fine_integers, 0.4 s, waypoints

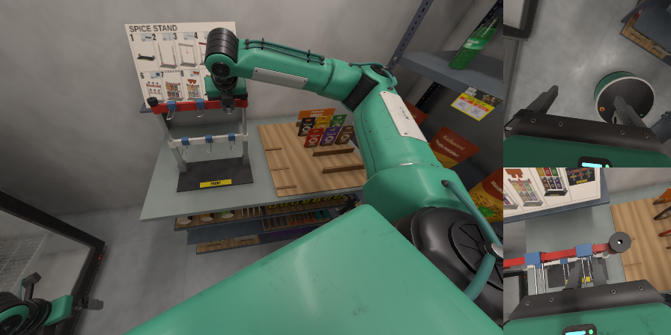R 642 -192 1193, 48 -15 -87, -29 -96 1, 19. L 343 439 823, 0 0 -100, 0 -100 0, 110. Base. Head -26 49. Camera 125 -32 1487, 59 -29 -75, -43 -90 0
64245,-19205,119259,29261,-4287,7855,1855,34334,43867,82284,-31412,-16,30,11000,0,0,0,-4468,8503

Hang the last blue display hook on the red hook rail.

64113,-19184,119390,29257,-4287,7860,3355,34345,43863,82278,-31398,-17,34,11000,0,-4,0,-4449,8517
